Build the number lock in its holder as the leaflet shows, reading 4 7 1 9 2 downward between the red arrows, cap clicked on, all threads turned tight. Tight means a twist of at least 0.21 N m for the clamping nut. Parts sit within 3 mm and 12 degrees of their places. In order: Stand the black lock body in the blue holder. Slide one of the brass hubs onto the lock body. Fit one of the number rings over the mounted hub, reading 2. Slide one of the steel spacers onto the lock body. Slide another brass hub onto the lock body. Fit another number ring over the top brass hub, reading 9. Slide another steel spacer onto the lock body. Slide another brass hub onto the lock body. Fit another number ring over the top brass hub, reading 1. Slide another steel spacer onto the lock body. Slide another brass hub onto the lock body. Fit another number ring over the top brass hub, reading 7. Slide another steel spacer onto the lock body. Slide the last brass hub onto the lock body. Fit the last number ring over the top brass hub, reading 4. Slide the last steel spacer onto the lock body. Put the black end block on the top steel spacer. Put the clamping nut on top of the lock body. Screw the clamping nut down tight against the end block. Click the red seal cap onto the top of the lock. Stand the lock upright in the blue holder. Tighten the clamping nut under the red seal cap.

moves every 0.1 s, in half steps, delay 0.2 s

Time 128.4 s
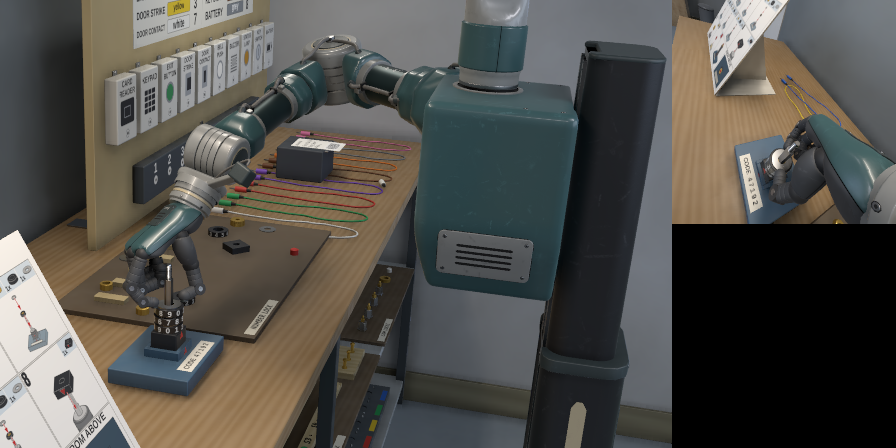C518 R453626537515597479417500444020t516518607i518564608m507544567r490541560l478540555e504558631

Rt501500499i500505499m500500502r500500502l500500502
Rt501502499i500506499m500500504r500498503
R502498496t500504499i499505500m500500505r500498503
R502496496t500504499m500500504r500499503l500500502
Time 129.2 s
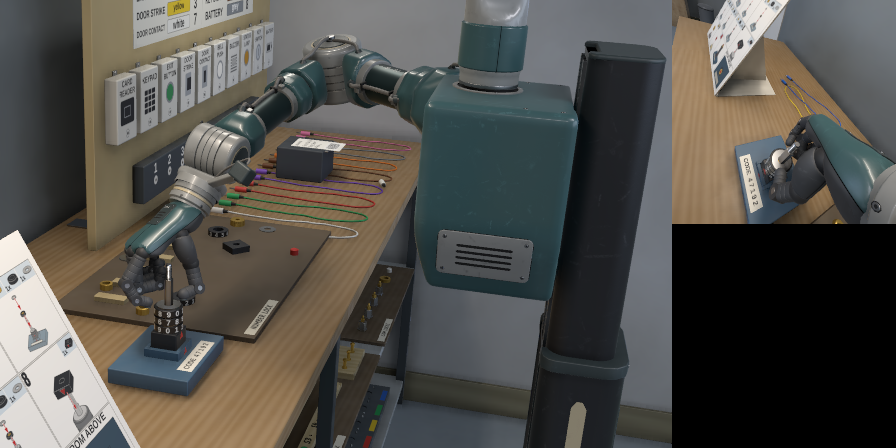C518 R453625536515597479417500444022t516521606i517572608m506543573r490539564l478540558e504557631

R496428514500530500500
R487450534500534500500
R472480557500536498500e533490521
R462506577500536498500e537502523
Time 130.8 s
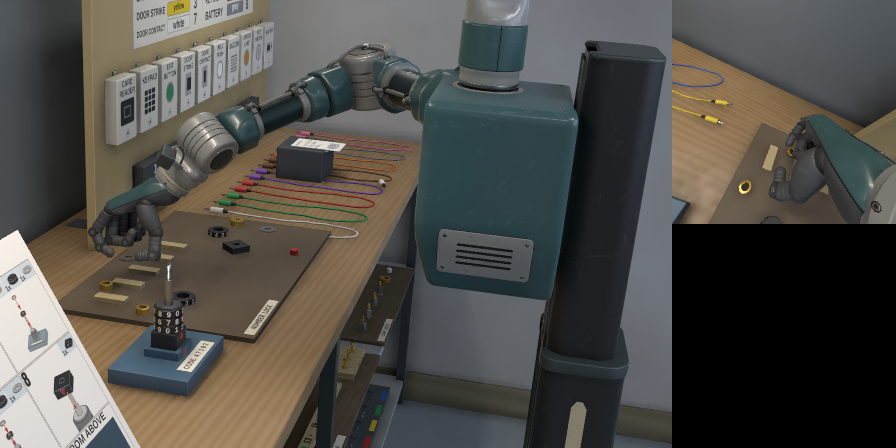C518 R428632587493597476405501531021t517522606i517572608m506543574r491540566l479539560e519562639

R491522522500512502500
hold
R500500498502502500500
hold
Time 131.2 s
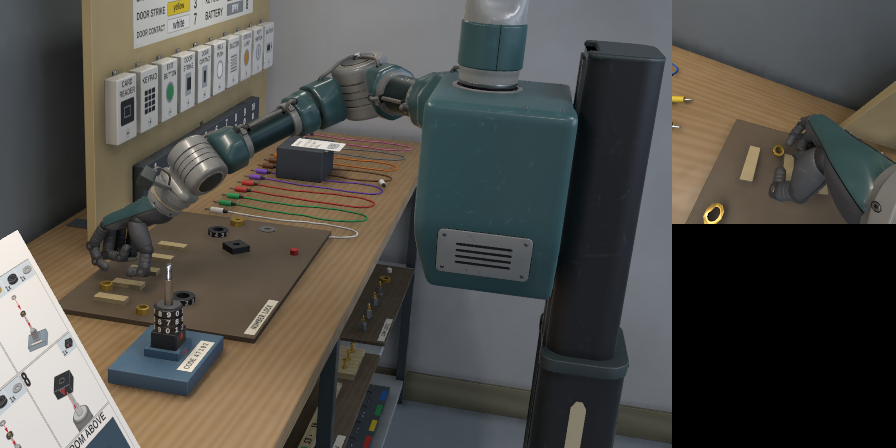C518 R424641596489597478411501545021t517522606i517572608m506543574r491540566l479539560e517565638

hold
R494506496500498500500
R486514494500496500500
R482522493
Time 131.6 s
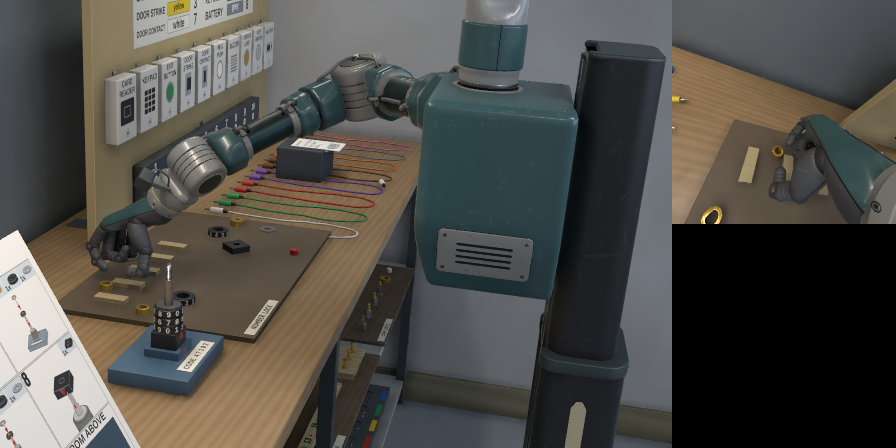C518 R423641596489597479411500546021t517522606i517572608m506543574r491540566l479539560e517565638

R484526493500498500500
R492522496
R498514498
R502506498
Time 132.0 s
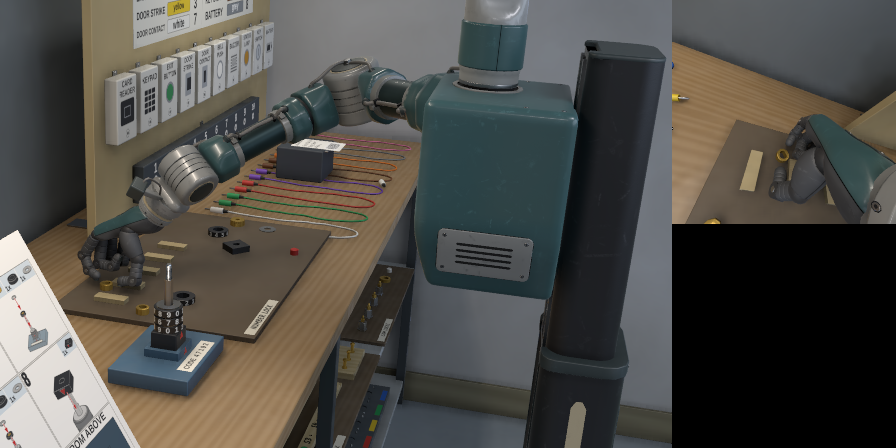C518 R420645595490597478410501543021t517522606i517572608m506543574r491540566l479539560e513567636

hold
hold
Rt500505500i501495500
hold
Ri501495500
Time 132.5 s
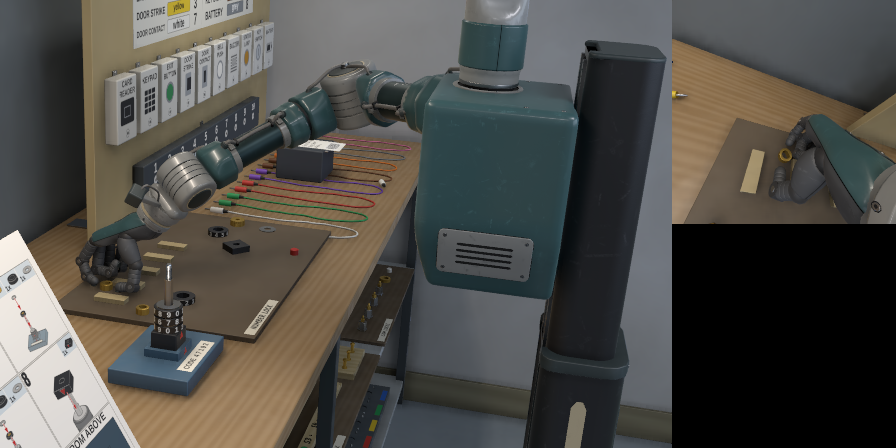C518 R420647595490597478410500543021t517522606i517572608m506543574r491540566l479539560e513568636

Ri500495500
Rt500502500i500495500
Rt500502500i500495500
Rt500503500i501495500
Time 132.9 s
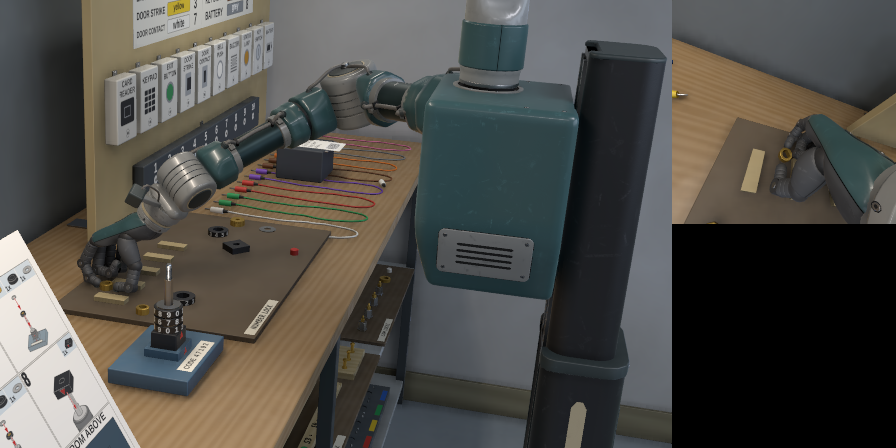C518 R420647595490597478410501543013t517526606i518565608m506543574r491540566l479539560e513568636

Rt500504500i501495500
Rt500502501i500499500
Rt500502499i500498498r500500499
Rt500504498i500496497m500500497r499500497l500500498
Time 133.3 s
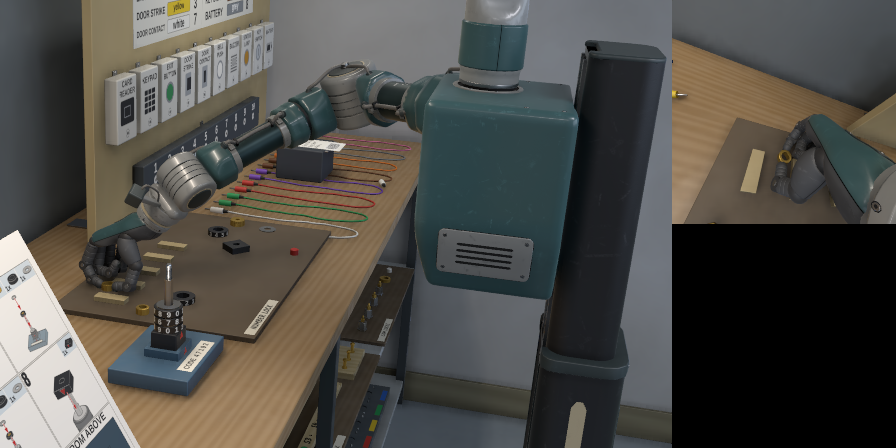C518 R420647595490597478410501543008t517529606i518560608m507543574r491540566l479539560e513568636

Rt500505498i501494497
R500492498t500503499i501495498m500500497r500500497l501500497
R500480498t500503498i501494497m500500497r500500497
R502464496500494502500t500502498i501494497m500500497l501500498
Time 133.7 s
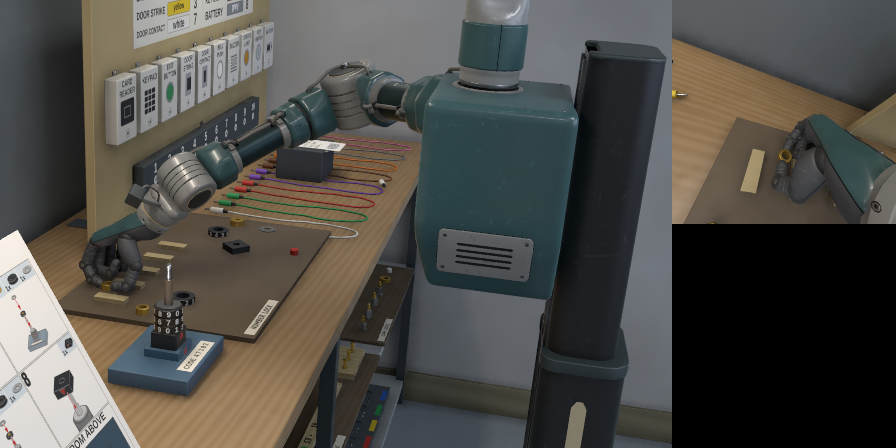C518 R420647595490597478410501543006t518531606i518561608m507544572r490540564l479539558e513568636

R504452492500486502500t500500499i501496498m500500497r500500497l500500498
R506452490502478502500t500499499m500500497l500500498
R509464484502468502500r500501498l500501498e510474506
R509476482500464500500i500497499e506476504
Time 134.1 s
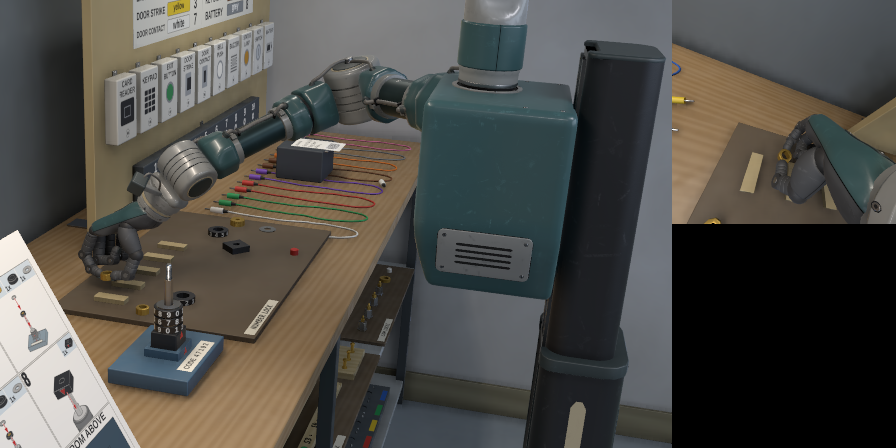C518 R420641594491597478408500539006t518531606i518561608m507544568r490540561l479540555e515566637

R509480484500462500500r500502500e506478504
R509480484500462502500e504482504
R509478484500462502500
R509480482502462502500
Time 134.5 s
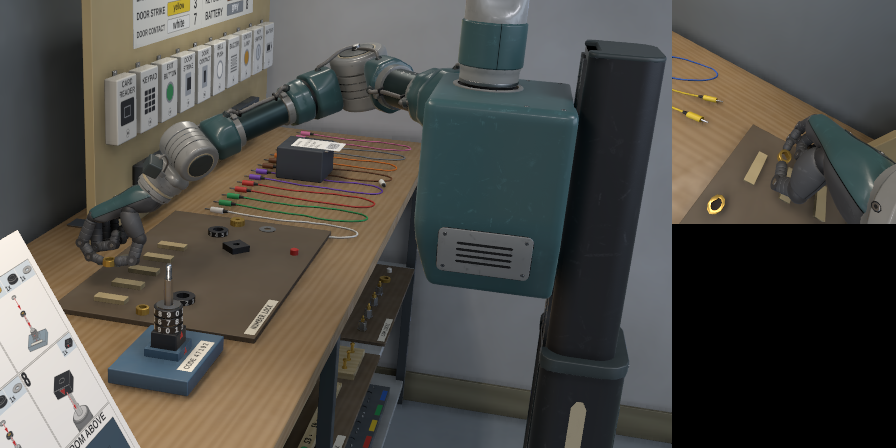C518 R422636591497597476401500516008t518529606i518560608m507544566r490541559l479541553e516561638

R509480482502462502500
R509480482502462500500
R509480482502462500500
R511482480502462500500
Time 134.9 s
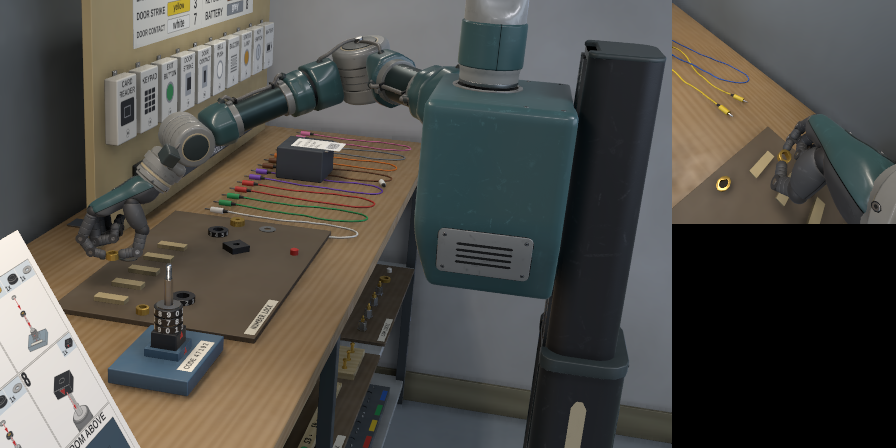C518 R424632588503597476401500488008t518529606i518560608m507544566r490542559l479541553e517558638

R511482480500462502500
R511482482500462502500e490508496
R511482482500462500500
R509480480502460500500
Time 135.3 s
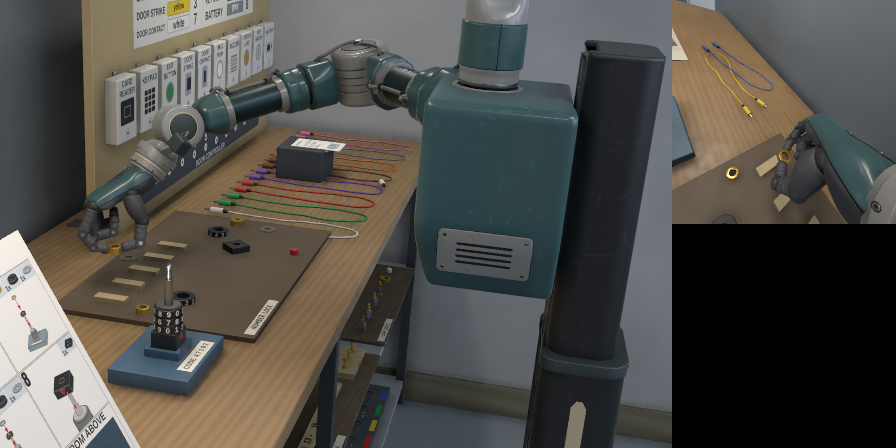C518 R426628585509597478408500461008t518529606i518560608m507544566r490542559l479541553e516560638

R511482478502460500500
R511482480502462502500
R511482480500462500500
R511484480500462500500
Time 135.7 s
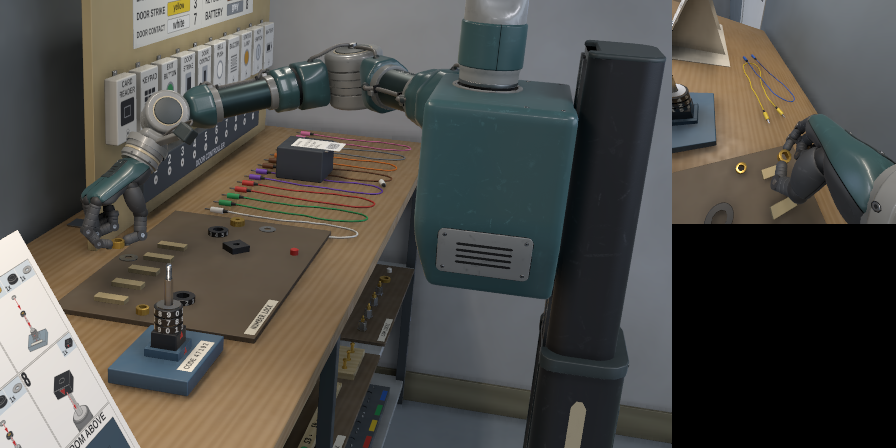C518 R428624581516597482424500434008t518529606i518560608m507544566r490542559l479541553e512562636

R511486478502462500500e473498483
R513486478502462500500
R511484478502462500500
R513484478500460500500
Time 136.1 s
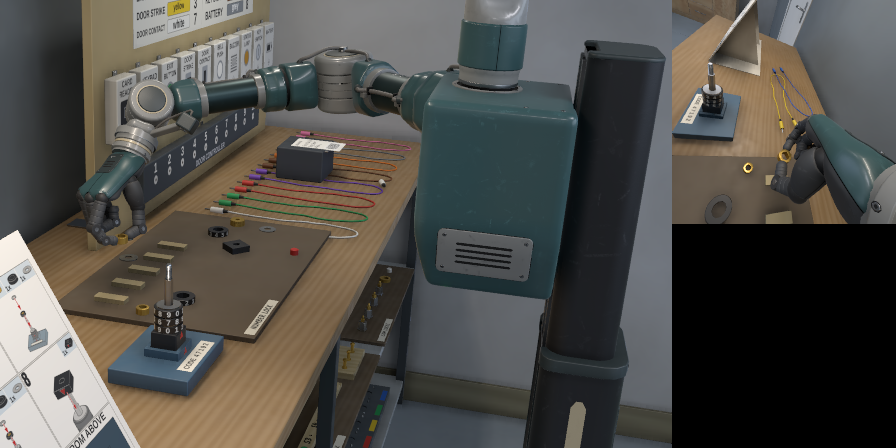C518 R430621578520597486442500418008t518529606i518560608m507544566r490542559l479541553e508562633

R513486478500460500500
R513486478502462500500
R513488476502462500500
R513486476502462500500e467492473
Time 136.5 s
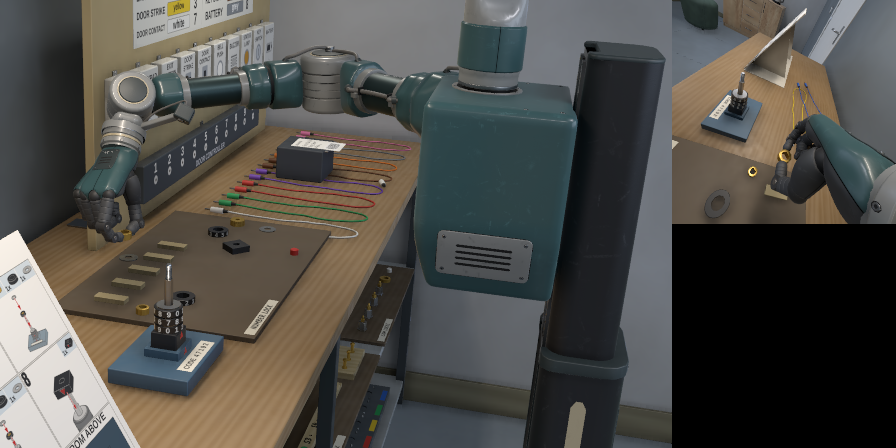C518 R432618574523597492468500405008t518529606i518560608m507544566r490542559l479541553e502562629

R513488476500462500500e471494473
R513488476500462500500e467492471
R513490476502462500500e471496469
R513490476502462500500
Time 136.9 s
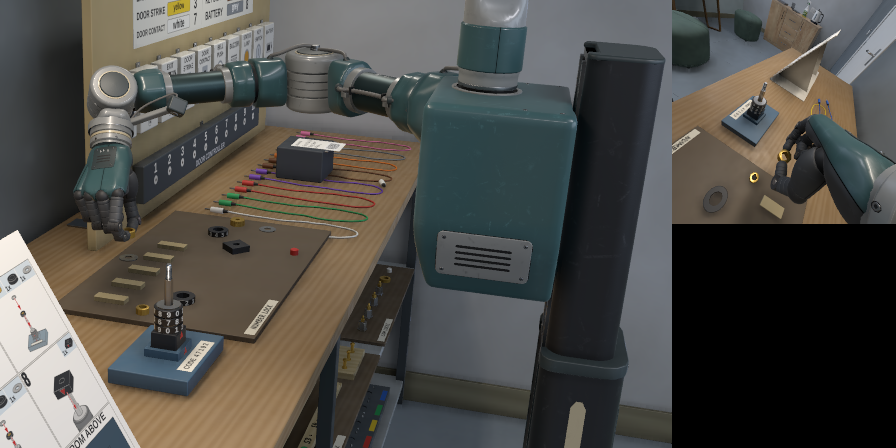C518 R434615570524597499495500400008t518529606i518560608m507544566r490542559l479541553e496561624

R515488476502462500500
R515490476502462500500
R515488476500462500500
R515490476500462500500
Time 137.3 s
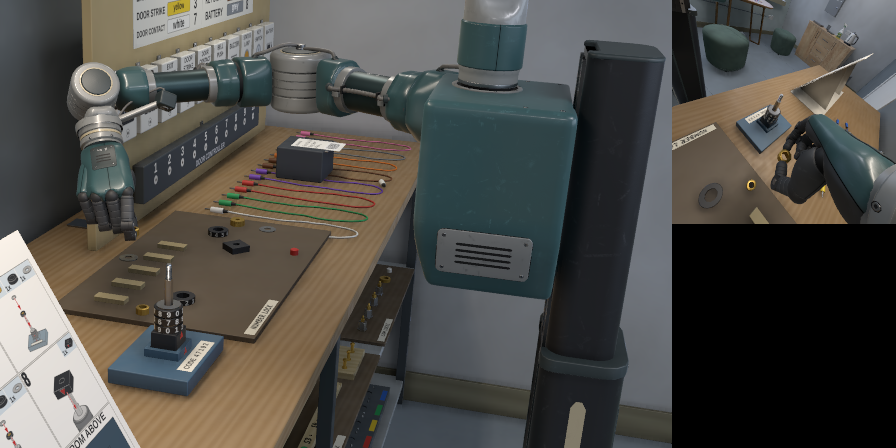C518 R437613566524597505522500402008t518529606i518560608m507544566r490542559l479541553e490561618

R515492474502462500500e475492469
R515492474502460500500e475488465
R515492474502460500500
R517492477500462500500
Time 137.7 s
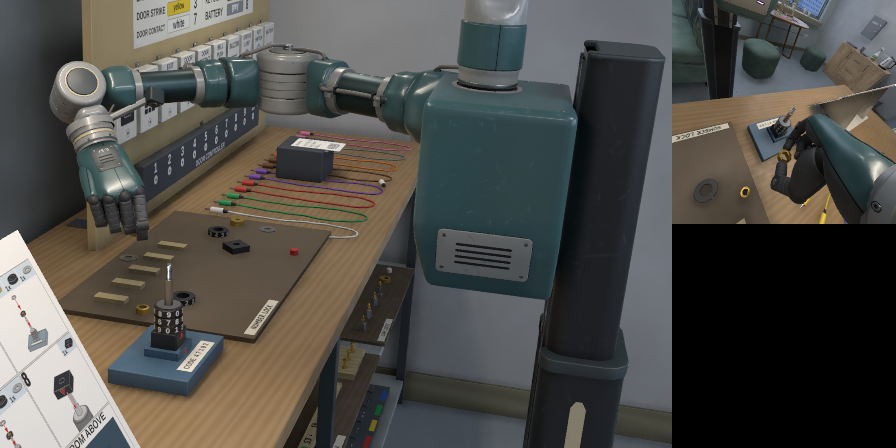C518 R439611562521597511548500412008t518529606i518560608m507544566r490542559l479541553e486560613

R517492477500462500500
R517492477500462500500t499501500m500500501l500500501
R515492474502462500500
R515492474502462502500e481482467
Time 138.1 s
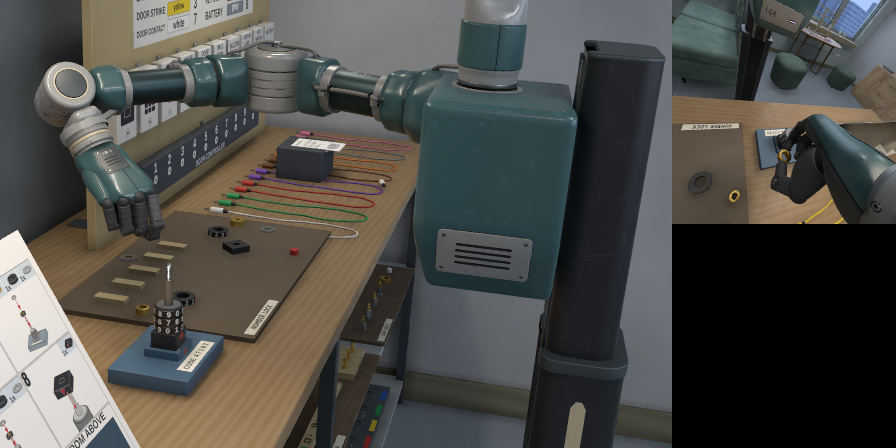C518 R442610558517597516570499429008t518529606i518560608m507544566r490542559l479541553e482559607

R517492475502462502500e485468470
R517490477500462500500e487466470
R517492477500462500500e487466468
R515494476502462500500e487468466
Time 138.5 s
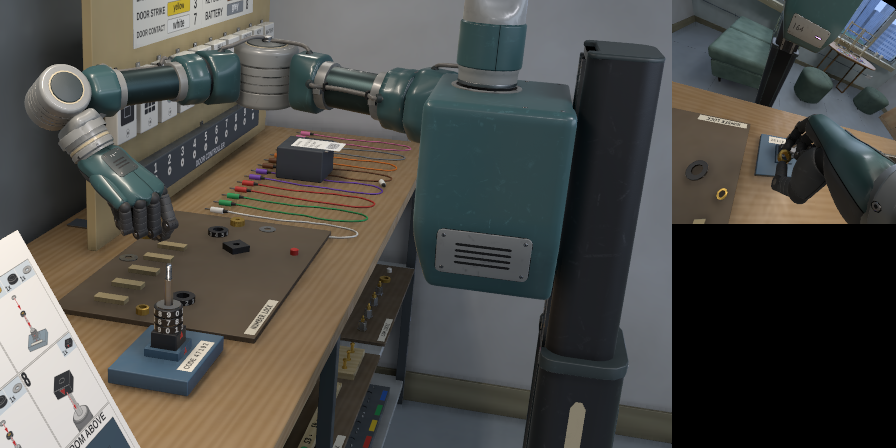C518 R444608553511597521587500451007t517529606i518560608m507544567r490542559l479541554e478555601

R515496476502462500500e489464464
R515496476500462500500e491472468
R515496478500462500500e491482470
R517500479500460500500
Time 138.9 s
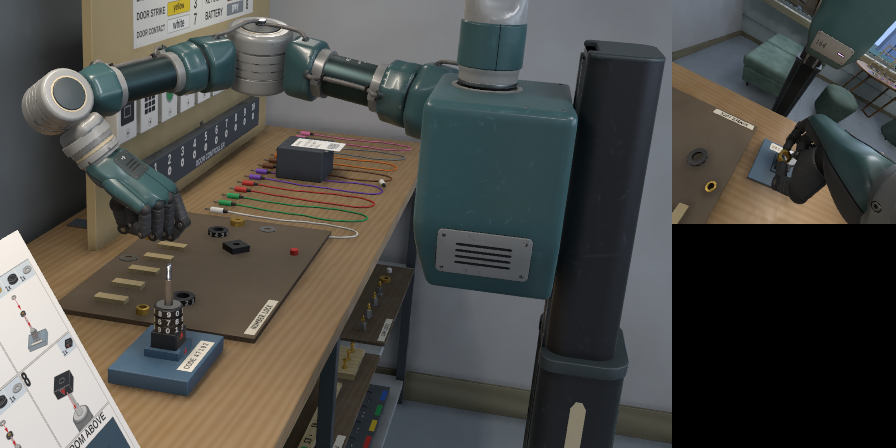C518 R447607549506597524597500477007t517529606i518560608m507544567r490542559l479541554e476548594

R517502477502460500500e493492474
R517504477502462502500e493482470
R515504476500462500500e495476468
R513504480500470500500
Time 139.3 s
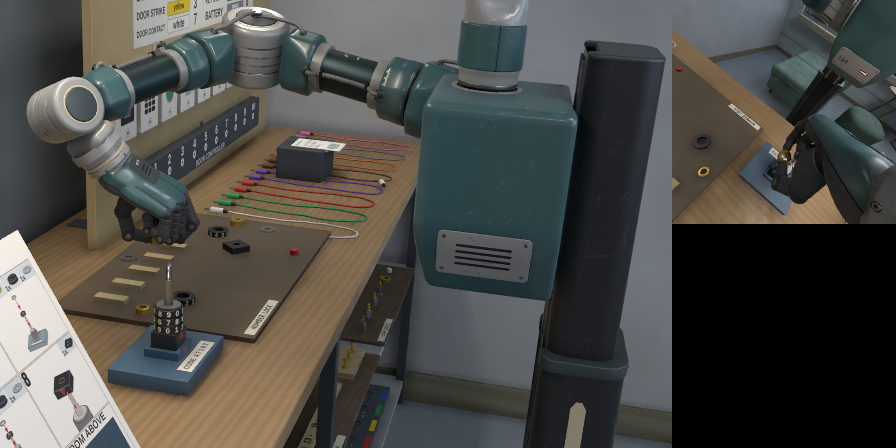C518 R449607545499597524600500505007t517529606i518560608m507544567r490542559l479541554e475545589

hold
hold
hold
hold
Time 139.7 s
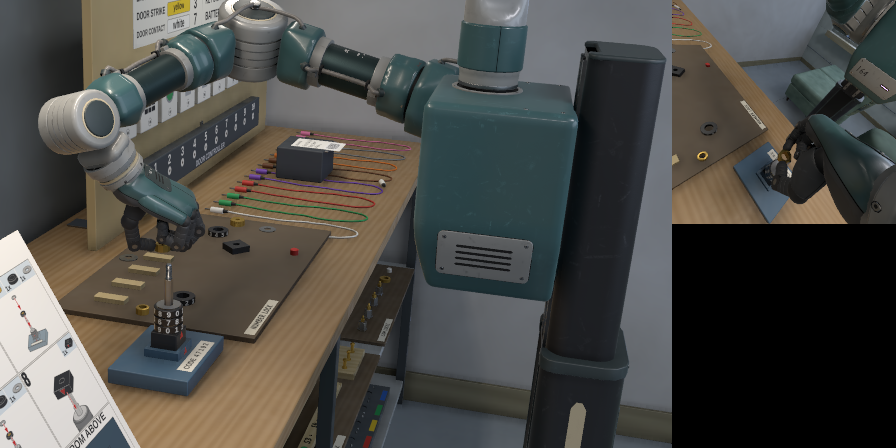C518 R451607541494597523597500525007t517529606i518560608m507544567r490542559l479541554e474541584

R508502488500484500500
R513506480500470500500e497486476
R515506476502464502500e499472468
R513504482502470502500e501476476
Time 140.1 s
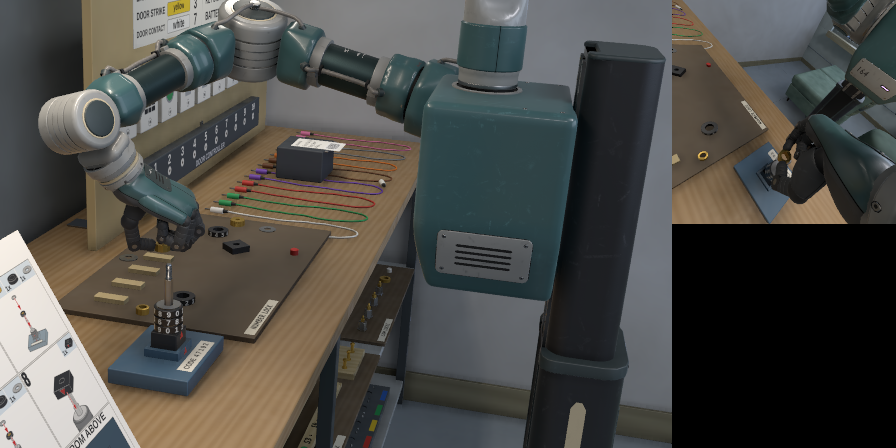C518 R451608541494597523596500529007t517529606i518560608m507544567r490542559l479541554e474541584

R508502490500482500500e500492490
Re498502496
hold
R502500498
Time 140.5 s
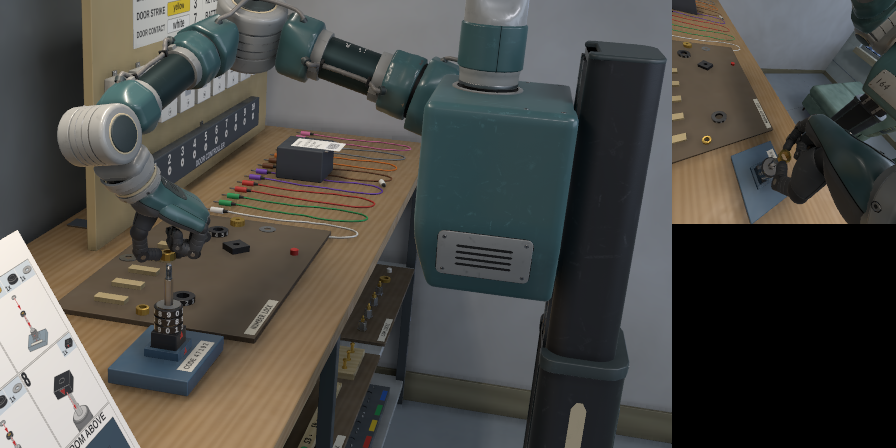C518 R453609537488597521588500548007t517529606i518560608m507544567r490542559l479541554e474537579

hold
hold
R504512500
R506526500
R504532500
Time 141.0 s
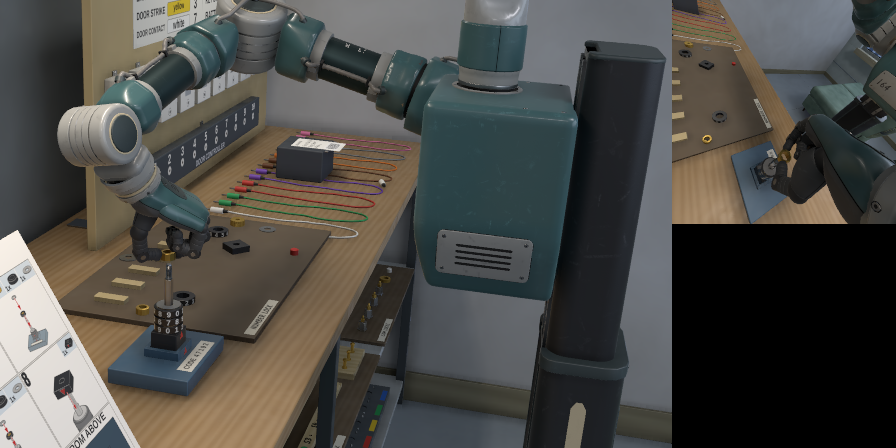C518 R453609537489597521588500548007t517529606i518560608m507544567r490542559l479541554e474537579

R502528498
R502524498
R502518498e498506496
R502510498
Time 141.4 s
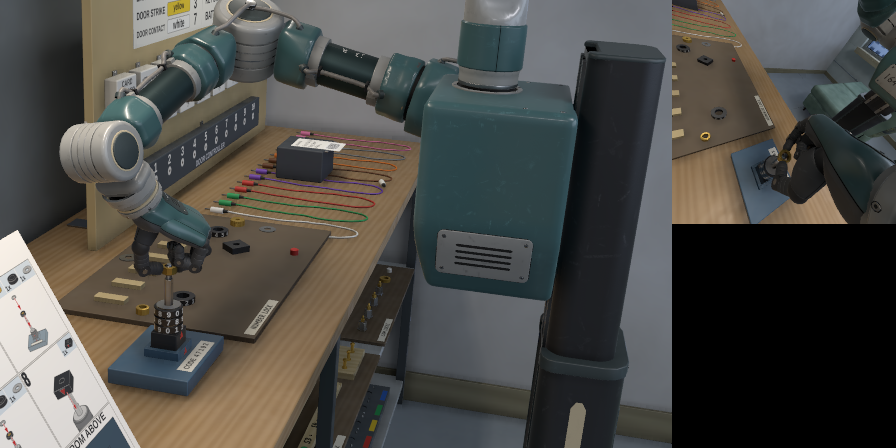C518 R454614537489597521588500548007t517529606i518560608m507544567r490542559l479541554e473541579

R502502498
hold
hold
R502512498
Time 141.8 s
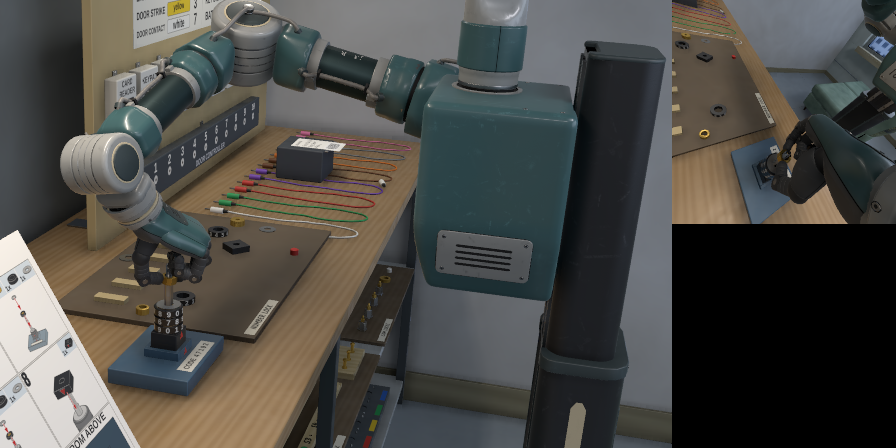C518 R454617537489597521588500548007t517529606i518560608m507544567r490542559l479541554e472542579

R502524498
R502532498
R502530498
R502522498
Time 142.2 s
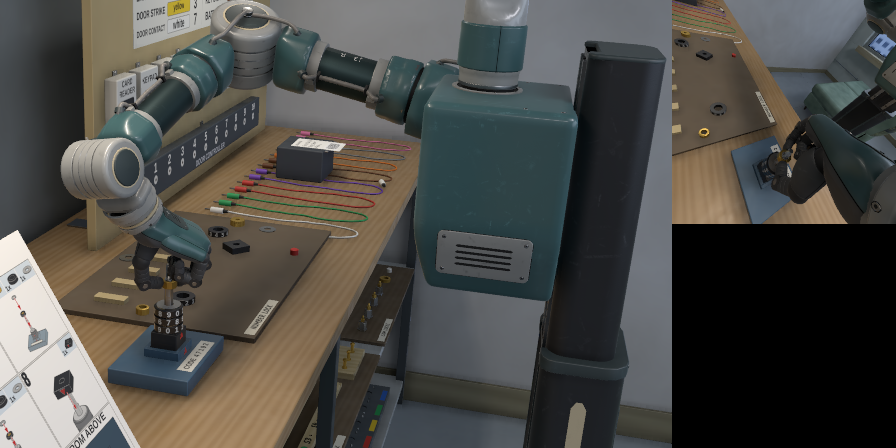C518 R454620537489597521588500548007t517529606i518560608m507544567r490542559l479541554e472544578

R502516498
hold
hold
R502500498t500502499
